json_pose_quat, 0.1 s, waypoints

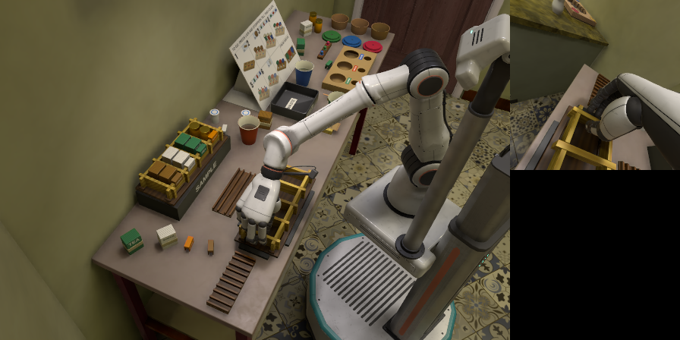R 246 498 62, -3 4 -100, -37 93 4, 16, tips 21 48 177, 34 85 178, 9 85 178, -14 58 90, -30 56 84. Base. Camera -296 1007 1188, 50 -44 -75, -64 -77 1
{"arm": {"position": [0.246, 0.498, 0.062], "rotation": [0.012, 0.190, -0.982, -0.020], "gripper": 0.016, "thumb": [0.021, 0.048, 0.177], "index": [0.034, 0.085, 0.178], "middle": [0.009, 0.085, 0.178], "ring": [-0.014, 0.058, 0.090], "little": [-0.030, 0.056, 0.084]}, "base": [0.000, 0.000, 0.000]}

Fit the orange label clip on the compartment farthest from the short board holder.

{"arm": {"position": [0.264, 0.527, 0.097], "rotation": [0.011, 0.190, -0.982, -0.020], "gripper": 0.018, "thumb": [0.021, 0.046, 0.177], "index": [0.034, 0.087, 0.178], "middle": [0.009, 0.087, 0.178], "ring": [-0.014, 0.058, 0.093], "little": [-0.030, 0.056, 0.085]}}
